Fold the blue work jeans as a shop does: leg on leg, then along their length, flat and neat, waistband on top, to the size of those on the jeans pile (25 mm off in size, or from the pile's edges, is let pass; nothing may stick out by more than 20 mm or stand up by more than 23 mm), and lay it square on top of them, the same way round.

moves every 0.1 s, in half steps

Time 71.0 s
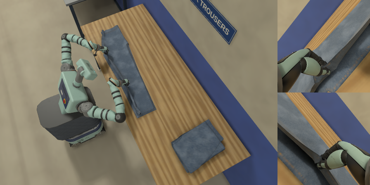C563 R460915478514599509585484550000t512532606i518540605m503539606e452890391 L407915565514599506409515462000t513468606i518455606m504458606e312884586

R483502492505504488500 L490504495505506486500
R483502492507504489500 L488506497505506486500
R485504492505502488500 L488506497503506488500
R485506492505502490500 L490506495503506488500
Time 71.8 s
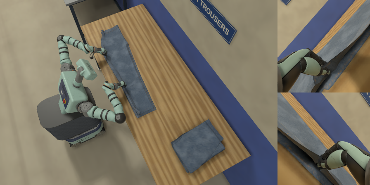C563 R454919476531594516583466544000t512532606i518540605m503539606e452891390 L405919564533594510410535472000t513468606i518455606m504458606e301888585

R483506504501500492500e524584537 L492504495503506492500
R490504499505500494500i496478487e523650549 L494502497503504494500
R501504492504504498500e511622531
R503502492502504498500 L498498496
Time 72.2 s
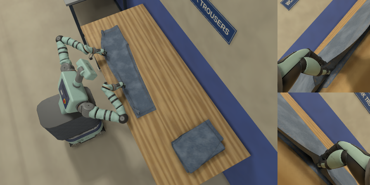C563 R453921475534593518582462543000t512532606i518540605m503539606e455912397 L404921564537592511411539475000t513468606i518455606m504458606e298889584

hold
hold
L502496498500500500500
hold
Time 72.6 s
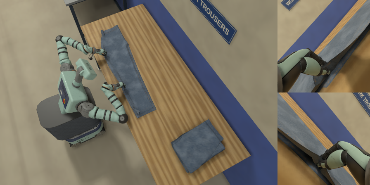C563 R453920475535592518582461542000t512532606i518540605m503539606e455913397 L404921564538592510411539475000t513468606i518455606m504458606e299889584

L500496496
hold
hold
hold
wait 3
